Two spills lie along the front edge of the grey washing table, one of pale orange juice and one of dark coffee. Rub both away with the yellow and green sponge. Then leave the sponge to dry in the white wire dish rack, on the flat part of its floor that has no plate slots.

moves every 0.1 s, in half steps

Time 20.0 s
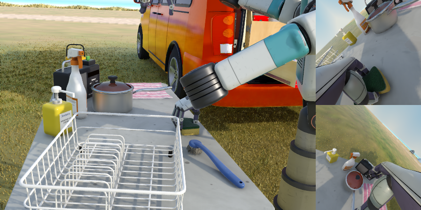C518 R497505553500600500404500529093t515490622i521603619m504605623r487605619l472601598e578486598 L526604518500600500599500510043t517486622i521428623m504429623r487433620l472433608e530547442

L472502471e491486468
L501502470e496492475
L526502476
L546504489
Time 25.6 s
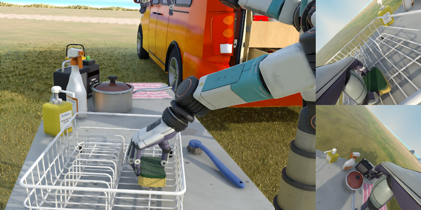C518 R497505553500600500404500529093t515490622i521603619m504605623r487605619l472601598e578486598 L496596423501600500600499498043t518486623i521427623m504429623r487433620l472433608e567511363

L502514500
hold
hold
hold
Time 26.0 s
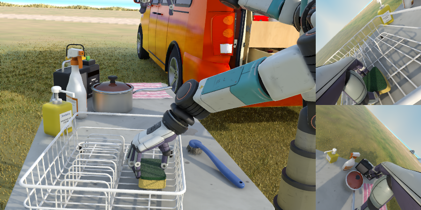C518 R497505553500600500404500529093t515490622i521603619m504605623r487605619l472601598e578486598 L496597423500600500600500498043t518486623i521427623m504429623r487433620l472433608e567512364

Lr500502499
Lt497498500i500497500m500496500r500495500l500494500
Lt497506500i500487500m500485501r500485501l500486499
Lt497512500i500481499m500479500r500479500l500477496
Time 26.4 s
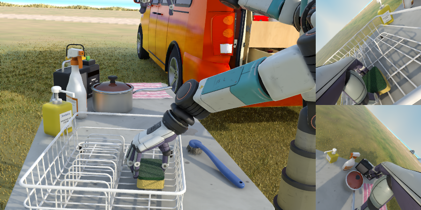C518 R497505553500600500404500529093t515490622i521603619m504605623r487605619l472601598e578486598 L496597423500600500600500498056t516491623i521419624m504420624r487423621l472423607e567512364

Lt498511499i500483498m500481499r501482499l500481495
Lt499509498m500489498r500483498
Lt500503499i500496499m500496499r500492499l500494498
hold
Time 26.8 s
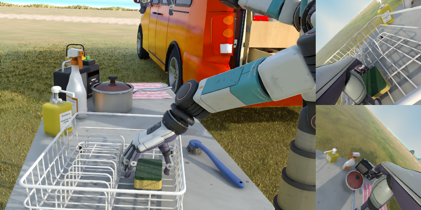C518 R497505553500600500404500529093t515490622i521603619m504605623r487605619l472601598e578486598 L496597423500600500600500498080t515500621i521406622m504405622r487404620l472407603e567512364

L500496500t500498500i500501500r500501500
L500484500t500499500
L500468500
L500446498
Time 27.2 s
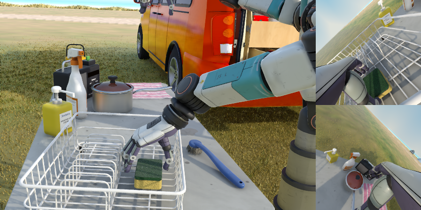C518 R497505553500600500404500529093t515490622i521603619m504605623r487605619l472601598e578486598 L496594423500600500600500498078t515499622i521407622m504405622r488405619l472406602e568511363

L500426498
L500412500t500504500i500496499m500497500r500496500l500497499
L502406500t500507500i500493498m500493500r500493500l500495497
L508406499t500510500i500491497m500490500r500493501l500493496
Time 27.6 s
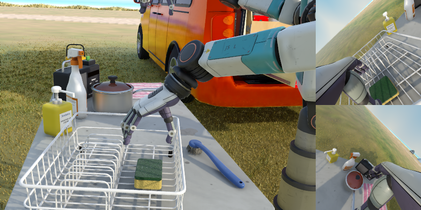C518 R497505553500600500404500529093t515490622i521603619m504605623r487605619l472601598e578486598 L496573423500600500600500498087t515504622i521402620m504401623r487400620l472403601e573505361

L518408499i500493498r500493500
Re500500502 L531418499e534486487
L541432499
L536452500
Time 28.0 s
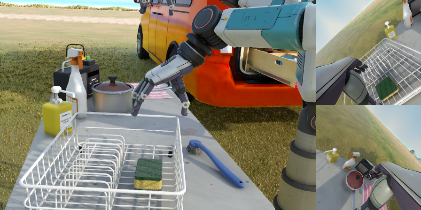C518 R497505553500600500404500529093t515490622i521603619m504605623r487605619l472601598e578486598 L502557423500600500600500498093t515509622i521396619m504395623r487395620l472399599e580502358

L526472500
L512488500
L504496499
hold
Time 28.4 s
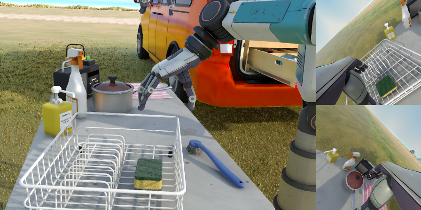C518 R497505553500600500404500529093t515490622i521603619m504605623r487605619l472601598e578486598 L506553423500600500600500498093t515509622i521396619m504395623r487395620l472399599e583500357

hold
hold
hold
hold
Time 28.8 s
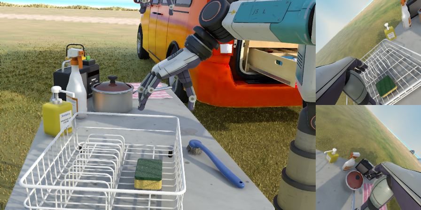C518 R497505553500600500404500529093t515490622i521603619m504605623r487605619l472601598e578486598 L506553423500600500600500498093t515509622i521396619m504395623r487395620l472399599e583500357

hold
hold
hold
hold
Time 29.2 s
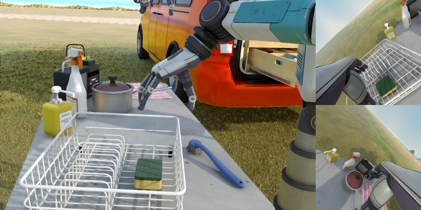C518 R497505553500600500404500529093t515490622i521603619m504605623r487605619l472601598e578486598 L506553423500600500600500498093t515509622i521396619m504395623r487395620l472399599e583500357

hold
hold
hold
hold
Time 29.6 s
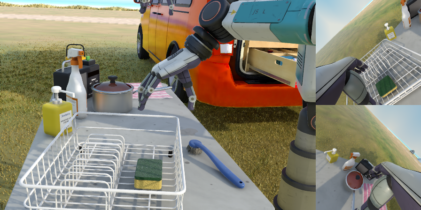C518 R497505553500600500404500529093t515490622i521603619m504605623r487605619l472601598e578486598 L506553423500600500600500498093t515509622i521396619m504395623r487395620l472399599e583500357

done
